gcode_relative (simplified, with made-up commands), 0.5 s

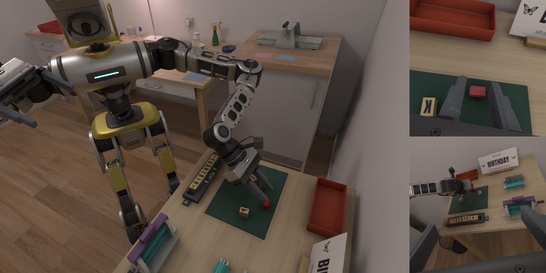R 331 -123 361, 53 71 -47, 74 -66 -15, 110. L 563 310 62, 60 40 -70, 55 -83 0, 31. Base. Camera 885 39 605, -73 25 -64, 39 92 -8

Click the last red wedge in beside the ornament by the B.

T2 G91 G1 X11.7 Y1.2 Z-7.6 A0.0 B0.1 C4.6 S30.7
